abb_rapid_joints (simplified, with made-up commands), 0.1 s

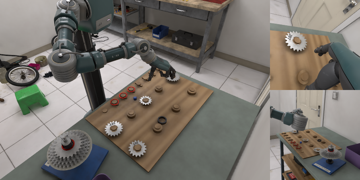R joints 69 50 -81 114 57 -55 29, 519 -57 88, 2 1 -100, 77 64 2, 96, tips 15 -11 123, 24 105 125, 6 105 126, -10 40 66, -21 39 60. Torso joints 713. Base. Camera 815 -719 653, -42 61 -67, 84 55 -4
MoveAbsJ [69.2,49.5,-80.8,113.7,57.3,-55.0,28.7], v10, fine, tool0;
g_MoveTo 96.0;
Set_thumb [14.7,-10.9,123.4];
Set_index [23.9,104.8,124.7];
Set_middle [6.3,104.7,125.5];
Set_ring [-9.9,40.2,66.4];
Set_little [-21.0,39.4,59.6];
Set_torso [712.7];
Set_base [0.0,0.0,0.0];

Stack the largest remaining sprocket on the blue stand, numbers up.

MoveAbsJ [67.9,40.5,-81.2,110.0,50.9,-57.6,34.8], v400, fine, tool0;
Set_thumb [14.8,-11.1,123.7];
Set_index [23.8,104.7,124.7];
Set_ring [-9.9,40.3,65.8];
Set_little [-21.5,39.3,59.4];
Set_base [-0.1,0.0,0.0];
